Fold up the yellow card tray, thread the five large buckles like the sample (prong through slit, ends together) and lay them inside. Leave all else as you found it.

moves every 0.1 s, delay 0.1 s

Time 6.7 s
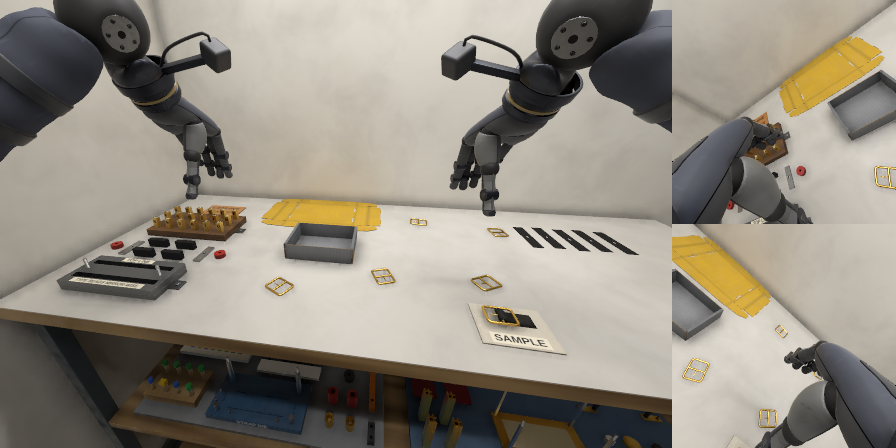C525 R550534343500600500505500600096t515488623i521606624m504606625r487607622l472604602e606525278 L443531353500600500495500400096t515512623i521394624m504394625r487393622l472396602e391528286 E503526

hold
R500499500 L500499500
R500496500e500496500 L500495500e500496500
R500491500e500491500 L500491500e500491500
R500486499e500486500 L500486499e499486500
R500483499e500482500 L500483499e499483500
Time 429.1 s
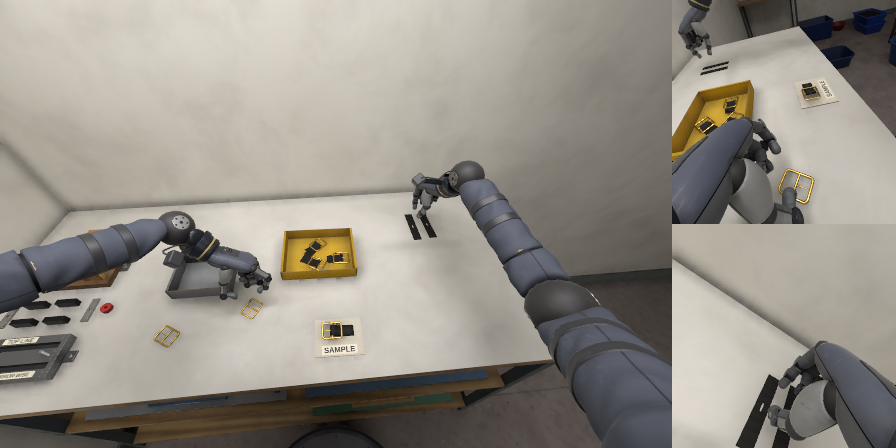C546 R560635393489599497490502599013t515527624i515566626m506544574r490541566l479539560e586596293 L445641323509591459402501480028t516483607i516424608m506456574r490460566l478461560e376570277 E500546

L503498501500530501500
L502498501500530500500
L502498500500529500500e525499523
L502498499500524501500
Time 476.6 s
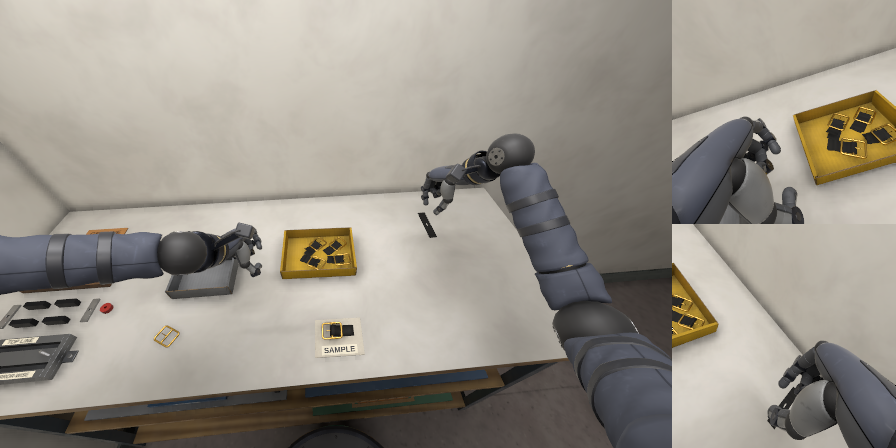C546 R559612372495600496457501590012t515527624i516566625m506544574r490540566l478539560e595598285 L449628339538592505514500401028t516483607i516424608m506456574r490460566l479461559e370552273 E500546

R511517520500507501500 L457507472500514499500
R509514517500506501500 L464506477499512499500
R509513516500506500500 L467506480499511500500
R508513514500505500500 L469506481500510500500
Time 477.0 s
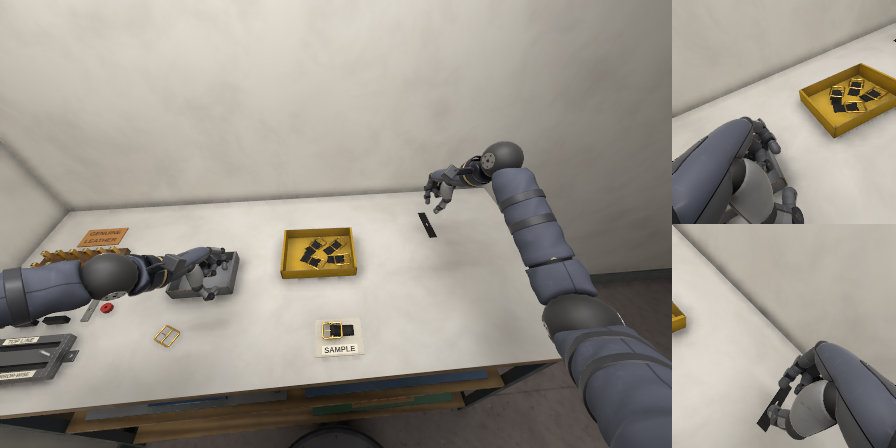C546 R564619381493600496467501594012t515527624i516566625m506544574r490540566l478539560e591598288 L430630326540591497494499400028t516483607i516424608m506456574r490460566l479461559e361551249 E500546

R507512513500505501500 L471506481500510500500
R507512513500505501500 L471506481500510500500
R507513514500505501500 L470507480500511500500
R508516514500506501500 L468508478500513499500e499503479
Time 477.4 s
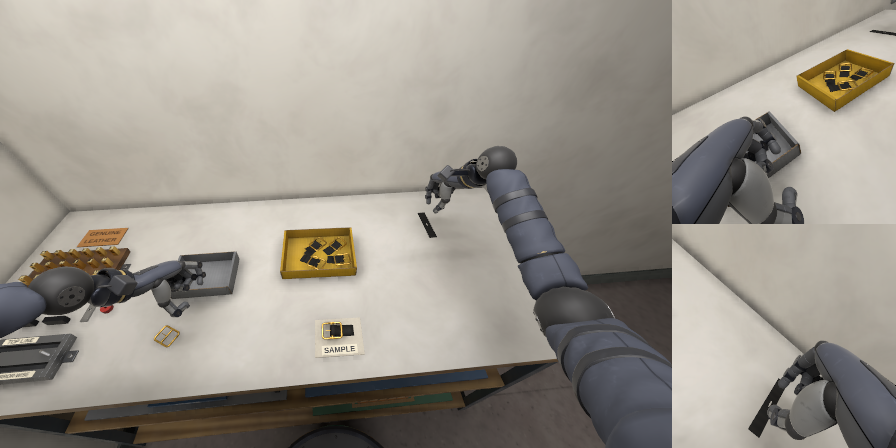C546 R567625387491600496474502597012t515527624i516566625m506544574r490540566l478539560e589597291 L417633318540591491480499402028t516483607i516424608m506456574r490460566l479461559e359554235 E500546

R509517515500507500500 L466510477500515499500e499500484
R507517513500507500500 L469511479500515499500e499499493
R505516510500507501500 L475512484500515499500e499499503
R503511506501505501500 L484509491500511499500
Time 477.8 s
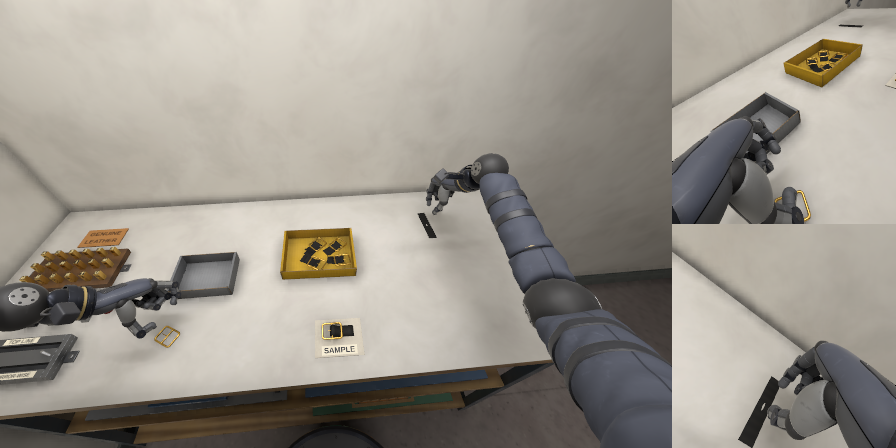C546 R571633393490599496483502599012t515527624i516566625m506544574r490540566l478539560e585595294 L402638308539591483461500408028t516483607i516424608m506456574r490460566l479461559e359555228 E500546

R501505503 L494505497500505500500
R501502500
L501500499
hold
